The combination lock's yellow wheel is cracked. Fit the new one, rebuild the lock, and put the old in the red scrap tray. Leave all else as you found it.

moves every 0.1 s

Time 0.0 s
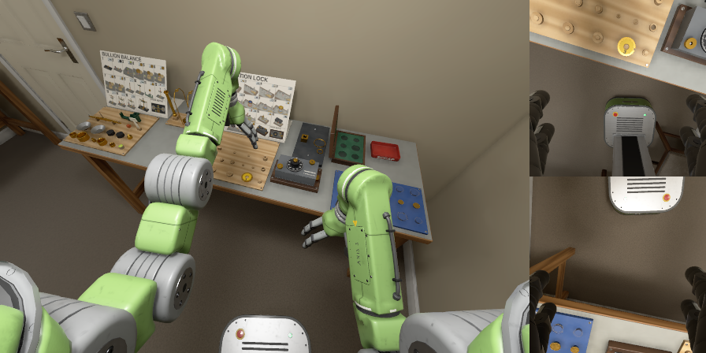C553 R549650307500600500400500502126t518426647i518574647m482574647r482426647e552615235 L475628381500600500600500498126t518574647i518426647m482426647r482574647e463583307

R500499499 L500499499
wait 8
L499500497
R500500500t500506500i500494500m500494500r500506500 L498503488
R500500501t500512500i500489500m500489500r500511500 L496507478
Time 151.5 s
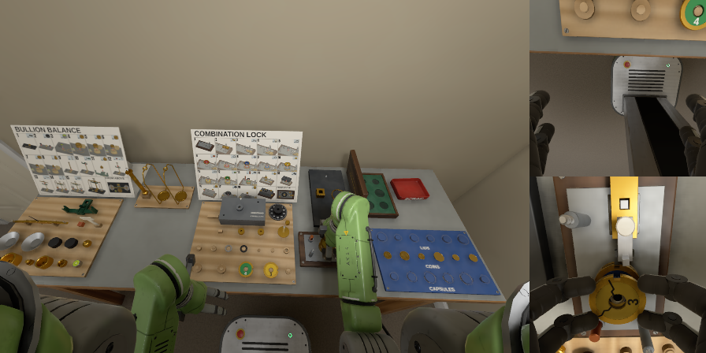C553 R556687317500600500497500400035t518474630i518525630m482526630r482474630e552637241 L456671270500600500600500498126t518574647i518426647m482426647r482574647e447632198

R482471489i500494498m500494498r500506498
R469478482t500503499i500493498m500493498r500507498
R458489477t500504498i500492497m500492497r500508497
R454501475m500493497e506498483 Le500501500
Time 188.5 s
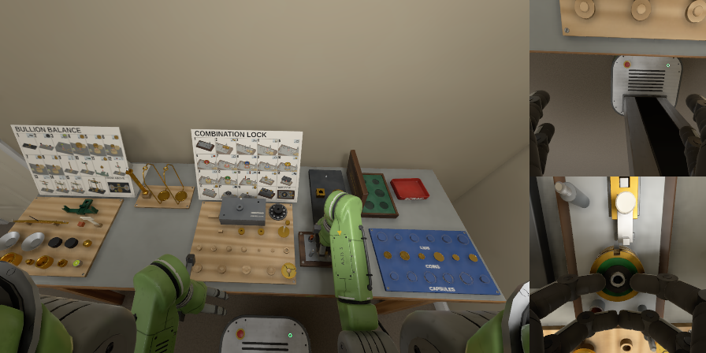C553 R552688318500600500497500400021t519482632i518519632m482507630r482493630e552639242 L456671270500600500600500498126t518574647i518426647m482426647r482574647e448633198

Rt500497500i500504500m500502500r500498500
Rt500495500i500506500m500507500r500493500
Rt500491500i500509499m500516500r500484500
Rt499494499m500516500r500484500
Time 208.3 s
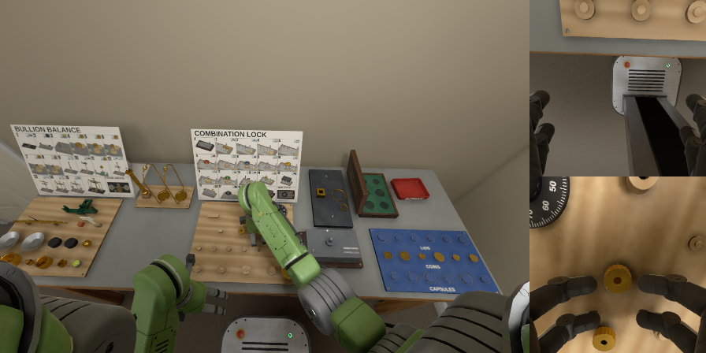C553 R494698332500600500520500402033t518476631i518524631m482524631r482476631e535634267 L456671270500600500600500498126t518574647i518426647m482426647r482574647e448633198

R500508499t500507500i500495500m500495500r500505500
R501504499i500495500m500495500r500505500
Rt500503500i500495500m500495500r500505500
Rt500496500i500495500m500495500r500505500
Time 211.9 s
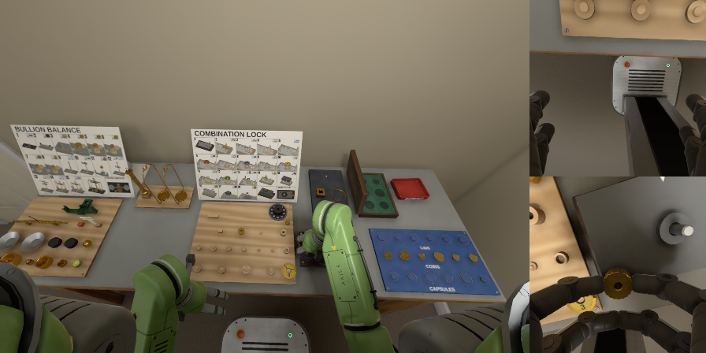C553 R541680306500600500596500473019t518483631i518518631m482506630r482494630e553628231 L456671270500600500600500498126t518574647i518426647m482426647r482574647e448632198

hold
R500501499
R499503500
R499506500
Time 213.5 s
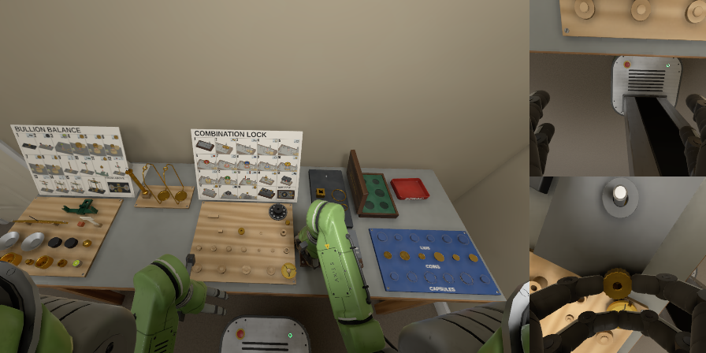C553 R538683309500600500538500408019t518483631i518518631m482506630r482494630e553633234 L456671270500600500600500498126t518574647i518426647m482426647r482574647e448632198

R498500508500560500500
R501500509500559500500
R502500508500559500500
R504500508500560500500
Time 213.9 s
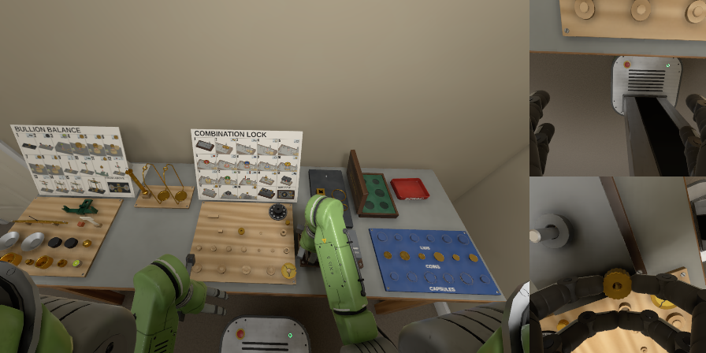C553 R538683312500600500452500412019t518483630i518517631m482506630r482494630e552637238 L456671270500600500600500498126t518574647i518426647m482426647r482574647e448632198

R506500507500560500500
R507500505500559500500
R508500503500559500500
R509500501500560500500
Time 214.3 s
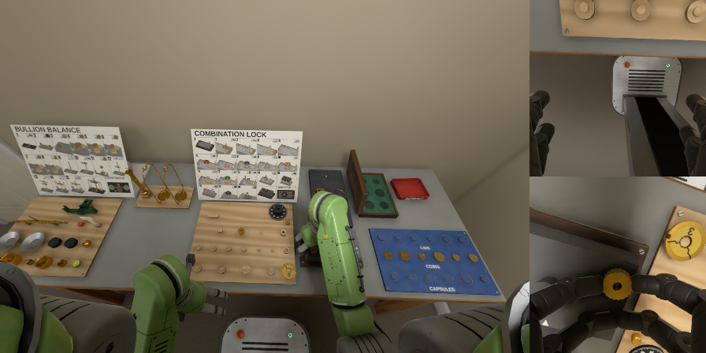C553 R541683314500600500404500471019t518483630i518518631m482506630r482494630e552640241 L456671270500600500600500498126t518574647i518426647m482426647r482574647e448632198

R509500500500560500500
R509500498500559500500
R508500496500559500500
R507500494500559500500
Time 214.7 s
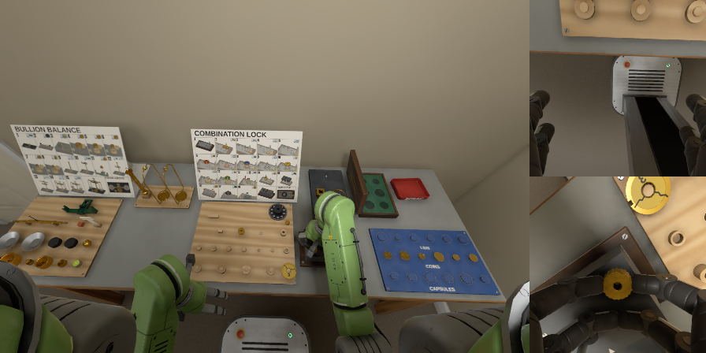C553 R545683314500600500424500565019t518483630i518518631m482506630r482494630e552643241 L456671270500600500600500498126t518574647i518426647m482426647r482574647e448632198

R506500493500559500500
R504500491500560500500
R502500491500556500500t500507497i500489495m500491495r500509495
R501499494500535500500t500502499i500496499m500497499r500503499
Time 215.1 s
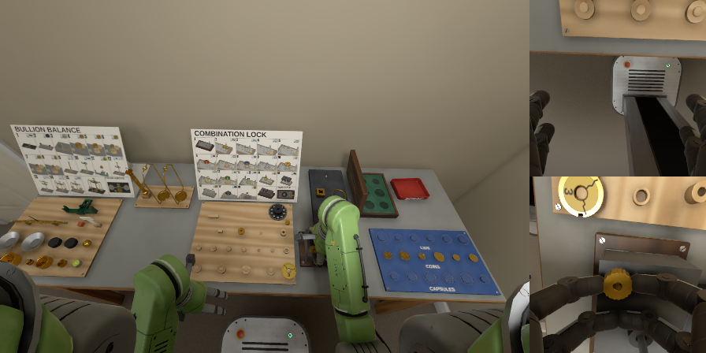C553 R546683310500600500496500600019t518483630i518518631m482506630r482494630e552646238 L456671270500600500600500498126t518574647i518426647m482426647r482574647e448632198

Rt500499500i500500501m500501500r500499500
R500499500t500499500i500501500
R500498501499496500500t500498499i500501499m500502499r500498499
R499493503500475500500t500498499i500502499m500502499r500498499
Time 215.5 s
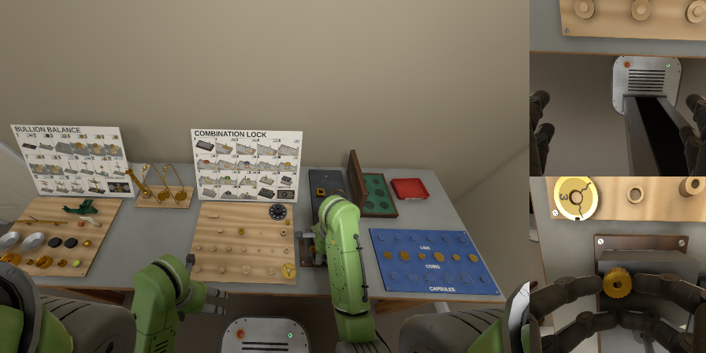C553 R546682310500600500494500600024t518480630i518520632m482508630r482492630e552646238 L456671270500600500600500498126t518574647i518426647m482426647r482574647e448632198

R498488507500453500500t500495500i500505499m500507500r500493500
R497486508500443500500t500493501i500509499m500516501r500484501
R495486507500441500500t500496501i500506500m500514501
R493490505500440500500t500500499i500501500
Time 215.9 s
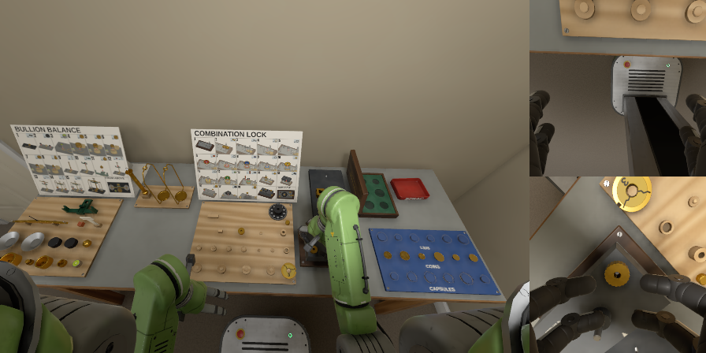C553 R544677314500600500421500562037t518474631i518527631m482522631r482478631e552641242 L456671270500600500600500498126t518574647i518426647m482426647r482574647e448632198

R492495504500440500500t500502500i500497500
R492499502500440500500t500501500
R492502501500441500500
R491503498500441500500
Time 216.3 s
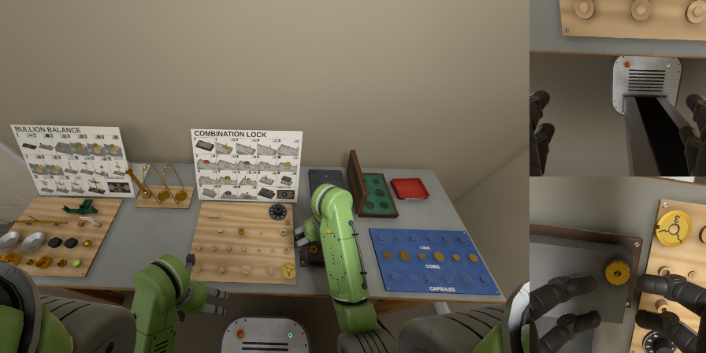C553 R541677315500600499403500477033t518476631i518524631m482524631r482476631e552637242 L456671270500600500600500498126t518574647i518426647m482426647r482574647e448632198

R492504496500441500500
R493505495501441500500
R494505493501441500500
R496505491500441500500
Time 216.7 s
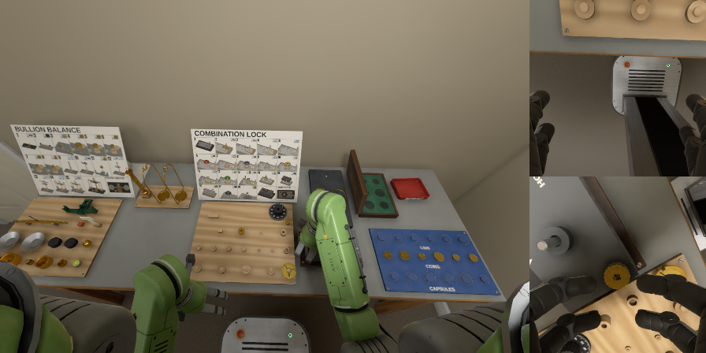C553 R538679312500600500447500415033t518476631i518524631m482524631r482476631e552634239 L456671270500600500600500498126t518574647i518426647m482426647r482574647e448632198

R497505491500441500500
R499505491500441500500
R502505491500441500500
R504505492500441500500
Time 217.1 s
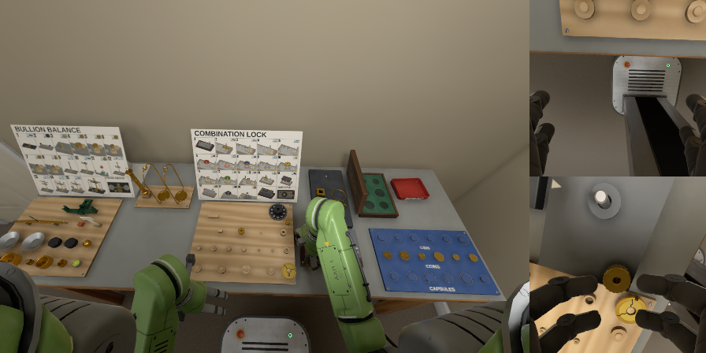C553 R538681308500600500542500409033t518476631i518524631m482524631r482476631e553631235 L456671270500600500600500498126t518574647i518426647m482426647r482574647e448632198

R505505492500441500500
R507504494500441500500
R508504495500440500500t500503500i500497500m500497500r500503500
R509503497500440500500t500505500i500495500m500495500r500505500e499500495
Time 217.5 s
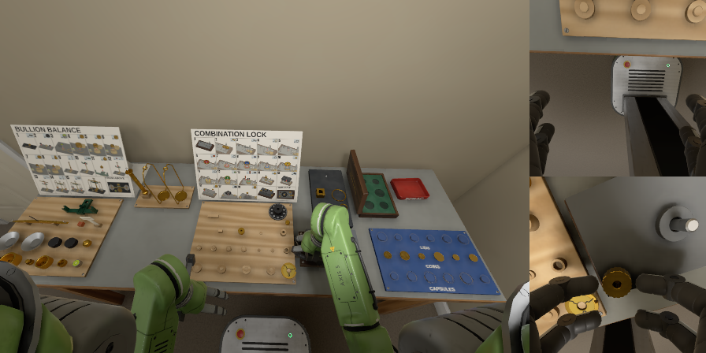C553 R541683306500600500597500477029t518477631i518523631m482522631r482477631e554627231 L456671270500600500600500498126t518574647i518426647m482426647r482574647e448632198

R509501499500445500500i500495500m500495500r500505500
R505500500500466500500t500503500i500495500m500495500r500505500
R502500500500488500500t500503500i500495500m500495500r500505500
R500500500500498500500t500498500i500500499m500495500r500505500
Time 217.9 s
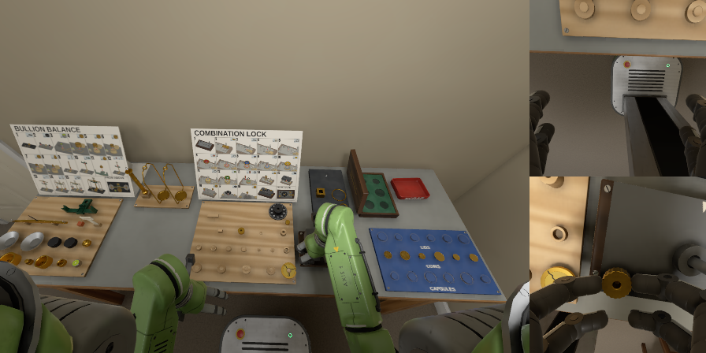C553 R543683306500600500598500518022t518481631i518518631m482516631r482484631e553627230 L456670270500600500600500498126t518574647i518426647m482426647r482574647e448632198

Rm500495500r500505500
Rm500495500r500505500
Ri500499500m500495500r500505500
Ri500500501m500495500r500505500
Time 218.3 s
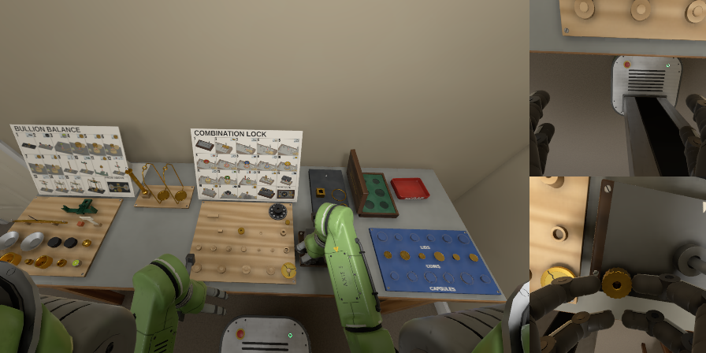C553 R543683306500600500598500518026t518478631i518520630m482511631r482489631e553627230 L456670270500600500600500498126t518574647i518426647m482426647r482574647e448631198

Rm500495500r500505500
Rm500495500r500505500
Rt500505498i500496498m500497498r500503498
Rt500509497i500490496m500493495r500507495
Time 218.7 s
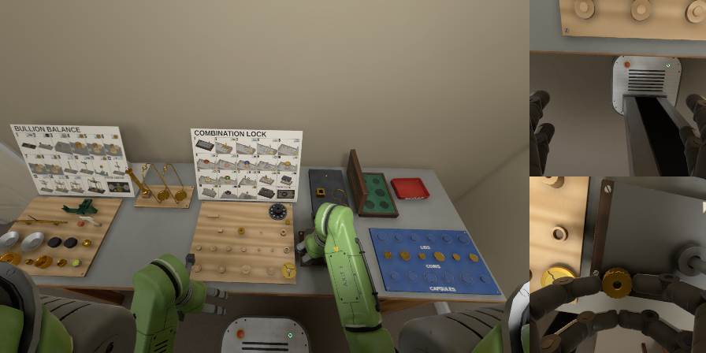C553 R543683306500600500598500518022t518481630i518519631m482506630r482493631e553627230 L456670270500600500600500498126t518574647i518426647m482426647r482574647e448631198

Rt500511496i500486493m500489492r500511492
R499500500500504500500i500486493r500511493
R496500500500525500500t500510496m500489493r500512493
R493500500500547500500
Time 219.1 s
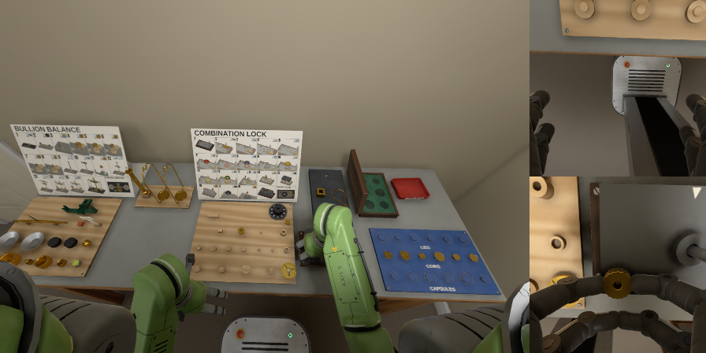C553 R541683306500600500600500493019t518483630i518518630m482506629r482494630e553627230 L456670270500600500600500498126t518574647i518426647m482426647r482574647e448632198

R492500502500557500500
R492500504500559500500
R494500506500560500500
R495500507500560500500
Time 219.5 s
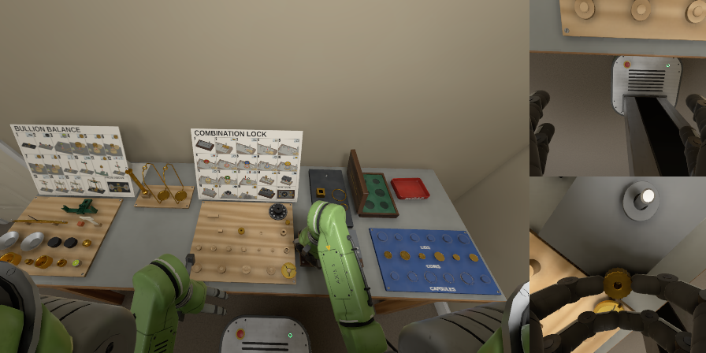C553 R538683308500600500558500418019t518483631i518518630m482506630r482494630e554632233 L456670270500600500600500498126t518574647i518426647m482426647r482574647e448631198

R497500508500560500500
R498500508500560500500
R500500508500559500500
R502500508500559501500
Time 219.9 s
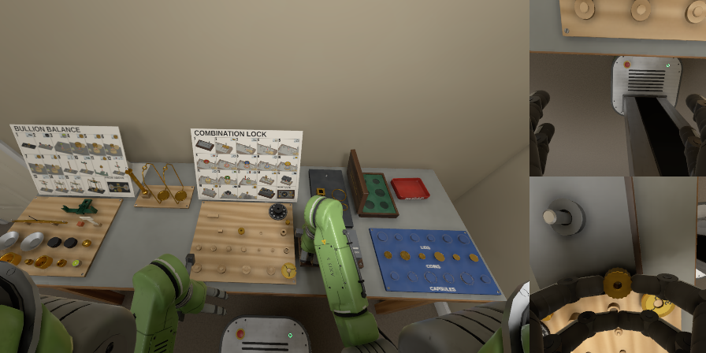C553 R538683311500600500473500404019t518483631i518518630m482506630r482494630e553636237 L456670270500600500600500498126t518574647i518426647m482426647r482574647e448631198

R504500507500560501500
R506500506500560500500
R507500505500559500500
R508500503500559500500
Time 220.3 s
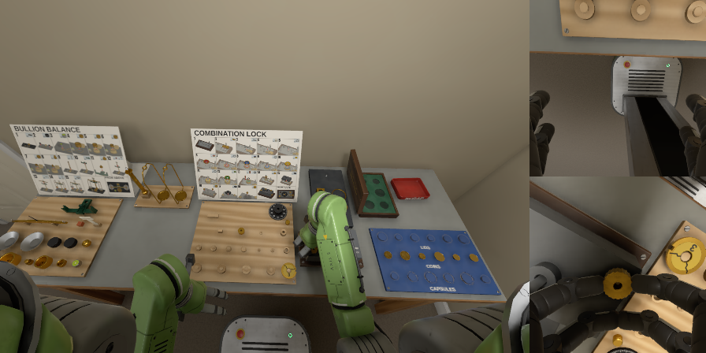C553 R540683314500600500408500460019t518483631i518518630m482506630r482494630e552640241 L456670270500600500600500498126t518574647i518426647m482426647r482574647e448631198

R509500501500560500500
R509500500500560500500
R509500498500559500500
R508500496500559500500
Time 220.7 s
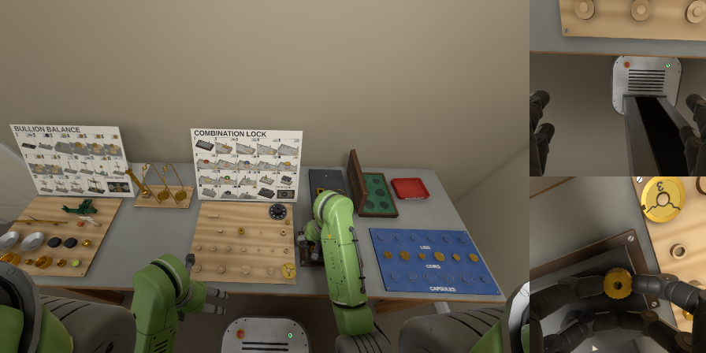C553 R544683314500600500412500547019t518483630i518518630m482506630r482494630e552643241 L456670270500600500600500498126t518574647i518426647m482426647r482574647e448631198

R507500494500559500500
R505500493500559500500e500503494
R504500492500559500500e501500492
R502500492500556500500t500507496i500489495m500491495r500509495e501500492
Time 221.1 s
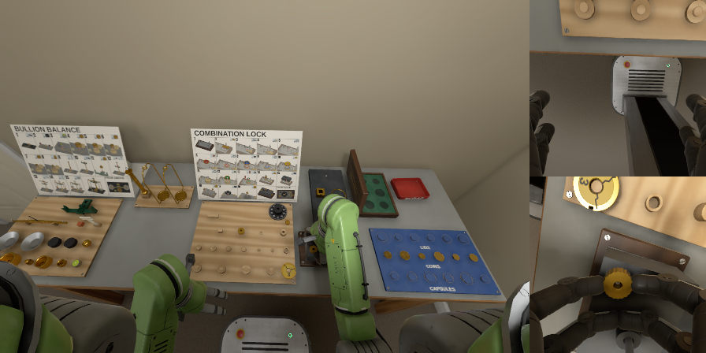C553 R546683311500600500480500598019t518483630i518518630m482506630r482494630e552644239 L456671270500600500600500498126t518574647i518426647m482426647r482574647e447632198

R501499495500535500500t500502499i500496499m500497499r500503499e500501495
R500499498500512500500t500499500i500501500m500501500r500499500e500500498
R500499500500502500500t500499500
R500498501500496500500t500498499i500501499m500502499r500498499
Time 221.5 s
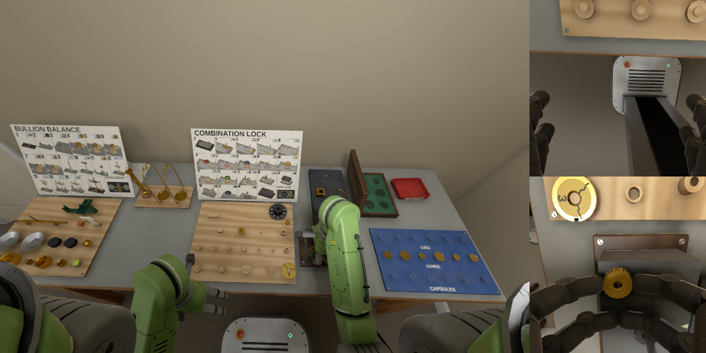C553 R546682310500600500500500600023t518481631i518520631m482507630r482493630e552644238 L456670270500600500600500498126t518574647i518426647m482426647r482574647e448632198

R499494504500475500500t500498500i500502500m500502500r500498500
R498488507500453500500t500495500i500505500m500507500r500493500
R497485507500443500500t500492501i500508500m500515501r500485501
R495486507500441500500t500496500i500505500m500514501
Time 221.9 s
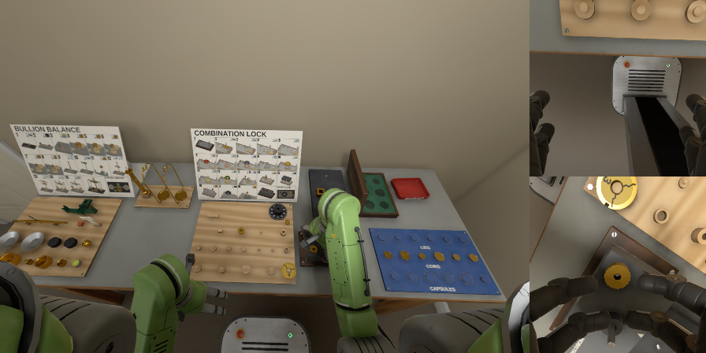C553 R545677313500600500437500578036t518474631i518526631m482517630r482483630e552641240 L456670270500600500600500498126t518574647i518426647m482426647r482574647e448632198

R493490506500440500500t500500499i500501500
R492495504500440500500i500498500r500496500
R492499502500441500500r500498500
R492502500500441500500i500498500
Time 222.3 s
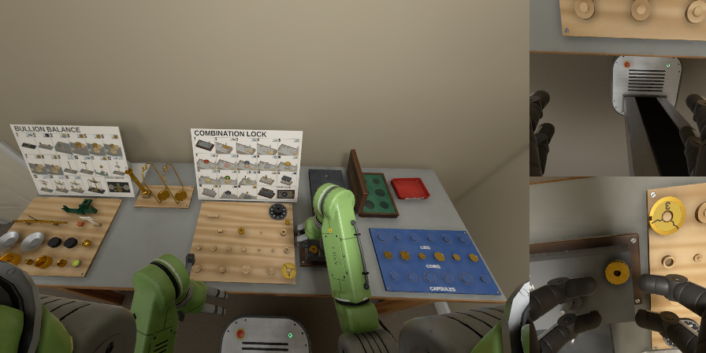C553 R542676315500600500401500511034t518475630i518525631m482524631r482477631e552636242 L456670270500600500600500498126t518574647i518426647m482426647r482574647e448632198

R491503498500440500500
R491504497500440500500e501485493 Le500501500
R493505495500441500500
R494505493501441501500
